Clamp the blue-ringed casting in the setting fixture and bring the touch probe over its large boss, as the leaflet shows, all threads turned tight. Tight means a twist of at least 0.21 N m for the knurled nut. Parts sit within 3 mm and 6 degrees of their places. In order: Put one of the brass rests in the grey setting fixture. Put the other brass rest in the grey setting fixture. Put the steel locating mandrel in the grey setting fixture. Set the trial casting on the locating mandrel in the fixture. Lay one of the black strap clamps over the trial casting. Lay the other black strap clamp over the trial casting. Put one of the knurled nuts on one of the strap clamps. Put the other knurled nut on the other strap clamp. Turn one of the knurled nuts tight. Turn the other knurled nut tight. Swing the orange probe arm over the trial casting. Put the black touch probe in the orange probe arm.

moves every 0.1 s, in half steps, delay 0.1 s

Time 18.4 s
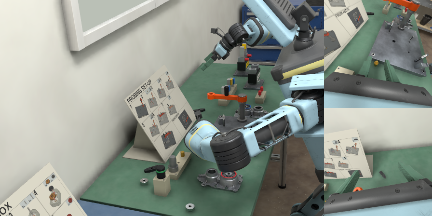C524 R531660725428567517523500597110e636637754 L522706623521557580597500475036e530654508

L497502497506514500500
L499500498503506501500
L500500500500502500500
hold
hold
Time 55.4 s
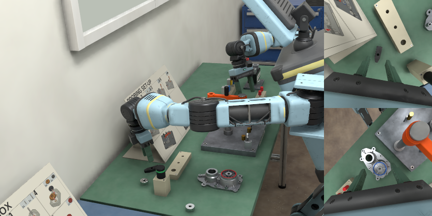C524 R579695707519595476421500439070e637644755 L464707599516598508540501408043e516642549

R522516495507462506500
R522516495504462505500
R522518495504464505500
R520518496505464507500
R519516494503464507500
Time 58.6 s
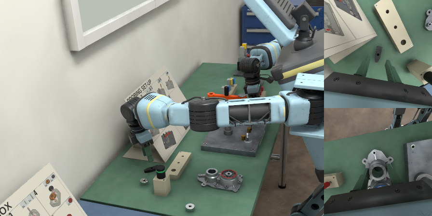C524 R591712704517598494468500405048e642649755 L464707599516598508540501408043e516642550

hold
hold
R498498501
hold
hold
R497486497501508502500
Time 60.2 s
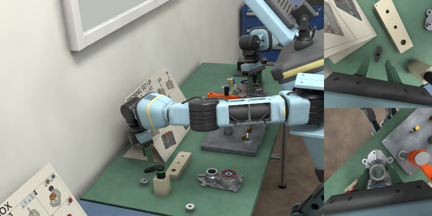C524 R588686700511598486421500439048e642641755 L464707599516598508540501408043e516642550

R492446490503538501500
R489446489502538499500
R488448487500538500500
R486452486500538500500
R485458485500538500500
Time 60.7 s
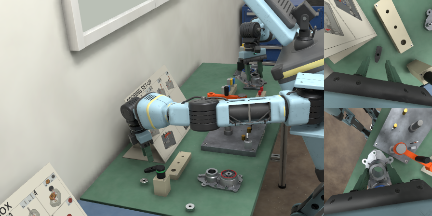C524 R585672697505598483404500471048e640636754 L464707599516598508540501408043e516642550

R482462482503538501500e480474498
R480466478503538501500e474474495
R477470475500540500500e475476491
R475476471500540500500
R474480469503538501500
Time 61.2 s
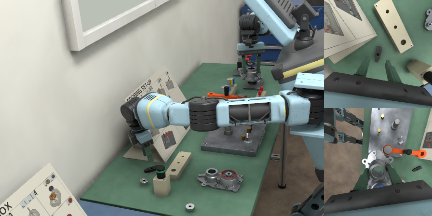C524 R580663691499598482400500508048e634630753 L464707599516598508540501408043e516642550

R471482466503538501500
R468488464500538500500
R467492462500538500500
R465496462501538502500
R464498459501540502500e454472478
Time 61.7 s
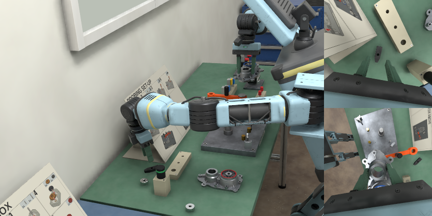C524 R572660681493598484409500542048e623624750 L464707599516598508540501408043e516642550

R465500458502540499500e450470473
R465500458502538499500e452470472
R464502461500538500500
R468504464500538500500
R470510465500538500500 L500502500
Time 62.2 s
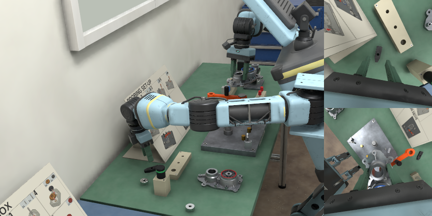C524 R562661670488598487431500572048e610618743 L464707599516598508540501408043e516642549

R471512466503538501500
R474516469503538501500
R476520473502540499500
R477526475500540500500
R479530476500538500500
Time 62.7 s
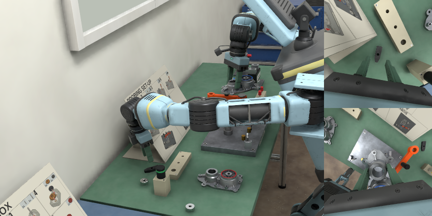C524 R555666661484598494462500592048e599614735 L464707599516598508540501408043e516642550

R483534479500538500500e472492473
R486538482500538500500
R488542486500538500500
R488546487500538500500
R491548489502538499500
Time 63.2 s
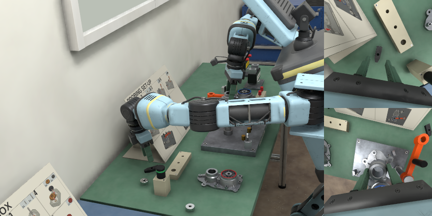C524 R550677656482598499497500600048e591614728 L464707599516598508540501408043e516642550

R491550489502538499500
R491550489500538500500
R494546490499538498500
R495536493499530498500
R496524495500520500500
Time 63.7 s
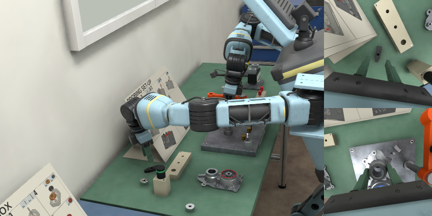C524 R548690653484598506532500595048e583618721 L464707599516598508540501408043e516642550

R498512496
R501502497500502500500
Re502492499
R500498500499500498500
R500498500
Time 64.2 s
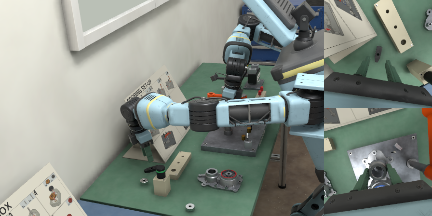C524 R548693653483598507538500593048e581619719 L464707599516598508540501408043e516642550

hold
R502498499
R504504498
R504512498497500499500
R502514499
R503514501
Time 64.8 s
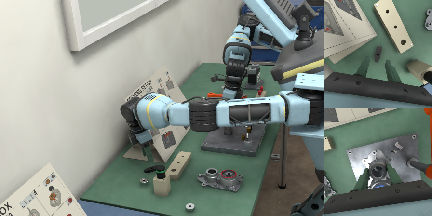C524 R548695652484599506538500593048e581620719 L464707599516598508540501408043e516642550

R502520499
R502526499
R500530500
R500530500
R500524500
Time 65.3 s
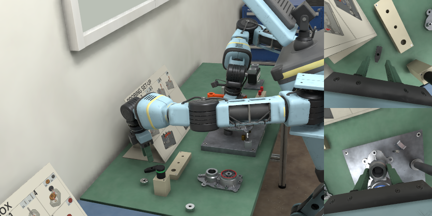C524 R548701653484599506538501593048e580624719 L464707599516598508540501408043e516642550

R500516500
R502508499
hold
hold
R500500500500500500515
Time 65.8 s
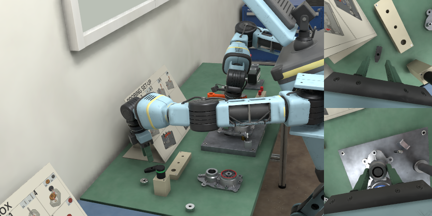C524 R548705653484599506538501593048e579627719 L464707599516598508540501408043e516642550

hold
hold
hold
R500492500 L501508502
R502474499 L503524501
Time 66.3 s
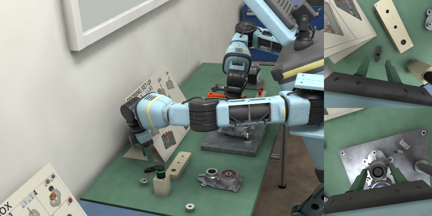C524 R548705653484599506538501593063e579627719 L464707599516598508540501408043e516642550

R504456498e510470503 L507540501
R504444500500498500500e514460503 L512554504
R501434508501496502500 L510552503
R496426521502492506500 L503538503
R489424541504486509500 L503526501
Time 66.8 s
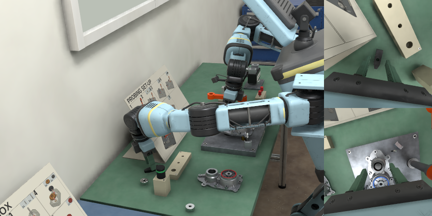C524 R548693653483598506537501593063e582619720 L466717600516598508540501408043e516647550

R479424559505482513500
R468434574504482516478 L500500500500498500466
R459450584504480516500
R454468593504480516500e562508550 L498500501500500500500
R450486594503480514500e558516547
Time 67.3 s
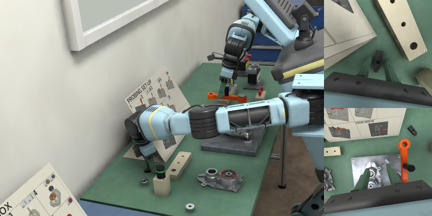C524 R541675670470595506521501598041e597614733 L466721600516598508541501409029e516649550

R447500593502482514500
R447512593502482514500
R452522593502482514500 L503490501
R460532592502482514500 L504472500
R470542590501480517500 L519458499500492500500e501466471
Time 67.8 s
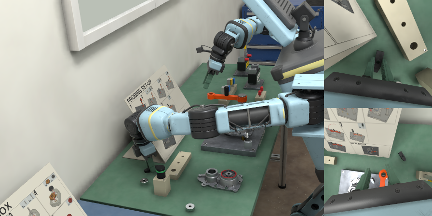C524 R527675695457590501504501600041e610622744 L466720600516598508540501408020e516648550

R481550586499480518500 L548458495500482500500
R496560580499480518500e558542526 L574462500500472500500
R506568573499480518500 L587466512502466499500
R518574566498480516500 L587468527502464499500
R526582558497482514500 L584474541499462498500
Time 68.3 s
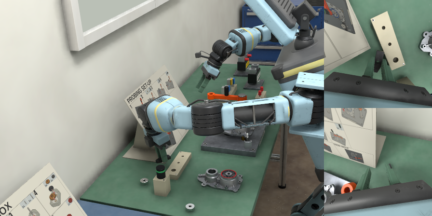C524 R523689717444582491485501599041e624634752 L480709601514598511557501418020e518639536

R527568545497486514500 L580470554499462498500
R524550531497490510500 L577470561499462498500
R516530517500494506500 L571470568500462500500e497470529
L569472573500464500500e496468543
L565472579502464499500e496472554
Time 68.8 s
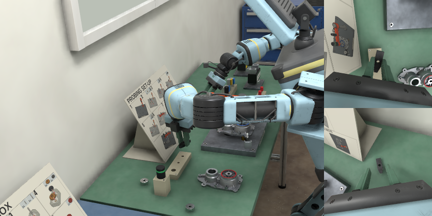C524 R529705728438576482473500596041e636644754 L501702616510598515582500442020e518632537

R498496501e498492501 L562470583502462499500e501470565
L562472583500462500500
L563474584500464500500
L565478584500464500500
L564482582502462499500
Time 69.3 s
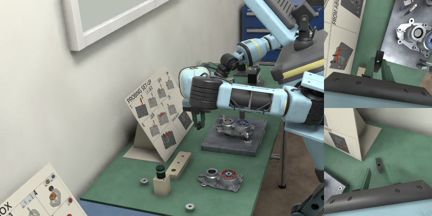C524 R529706728438576483473500596041e636643754 L518695639505598517596500473020e518624555

L563490580502462499500e518476586
L565496579500462500500e526476591
L566504577500462500500e531482591
L566516570500464500500
L557520559503468501500
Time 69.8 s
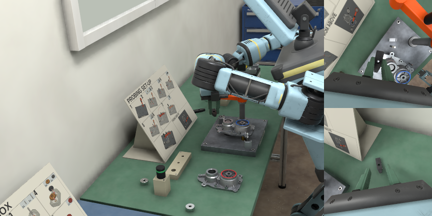C524 R529706728438576483473500596041e636643754 L535693661500599517600499508020e523618579

L543520541502476499500
L527514524502486499500
L510508509500494500500
L501502502
hold
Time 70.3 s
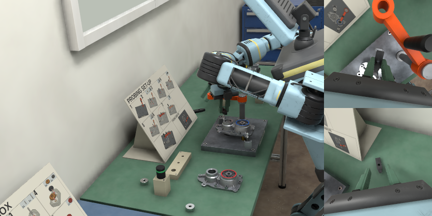C524 R529706728438576483473500596041e636643754 L545697671496598517596499527020e529619592

hold
L500508500
L503516501
L503518501
L500518500
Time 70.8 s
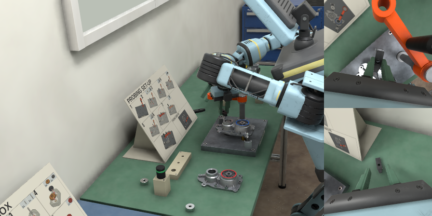C524 R529706728438576483473500596041e636643754 L545699671496598517596499527020e528620592

L499526498
L500532500
L500528500
L500522500
hold
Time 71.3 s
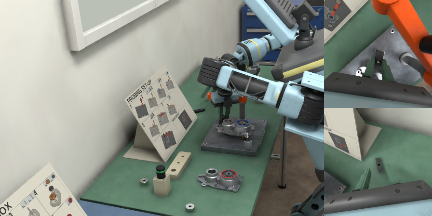C524 R529706728438576483473500596041e636643754 L545706671496598517596499527020e528624594

L500502500
hold
hold
L500502500500500500514
hold
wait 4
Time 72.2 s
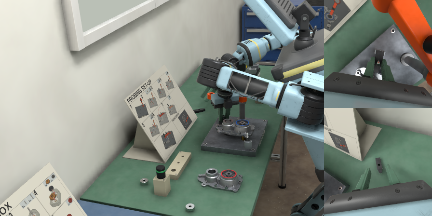C524 R529706728438576483473500596041e636643754 L545707671496598517596499527024e528625594

hold
hold
R496510500 L500488500
R486524497 L501470497
R474540494 L497454493e500468485
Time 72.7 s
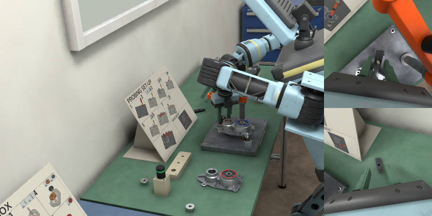C524 R528707728437576483473500596041e635643754 L545706671496598517596499527034e528624594

R461550490 L493446488503496501500e499462477
R466552490 L482456477505486502500e494464464
R481538495 L463478463508474503500e487472453
R497528499 L450500451510468503500e482484445
R500510500 L446504447510464504500e484480440
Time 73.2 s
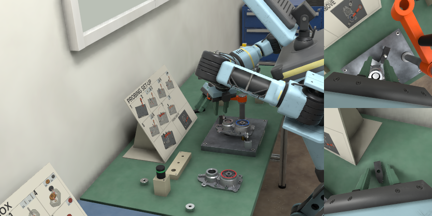C524 R521719726438576482473500596041e625648752 L540696664492597521592499540034e527616586

R501504502500500500467 L444508443510464504519
L442506444509464507500
L440504444509462507500
L443504446510462509500
L442504444508464510500e496490454
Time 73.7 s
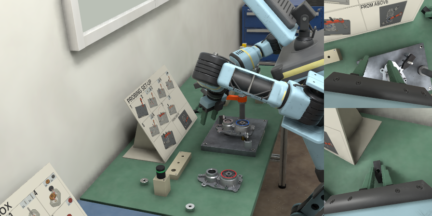C524 R521719726438576482473500596019e625648752 L524697649478594525573498568053e523612570

L442504444506464510500e498490458
R500490500 L442502444506462510500e499492460
R499472498 L442502442506462510500e498496458
R501450493500496500500 L443504441506464510500e497502462
R505432485500490500500 L443502441505464511500e496508463
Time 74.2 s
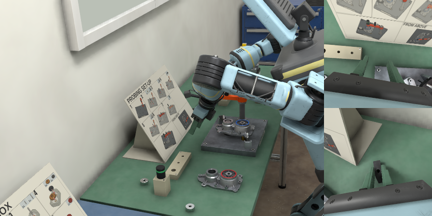C524 R521716726438576482473500596019e626647752 L509699633462590521545499589053e522610558

R507416480500486500500 L443502441503464512500e489528457
R509406470500480500500 L443504441503462514500
R511402463500476500500 L443504439503462514500e492530464
R514402455498474501500 L444504438501464513500e492532460
R516408444497472499500 L444504438501464513500
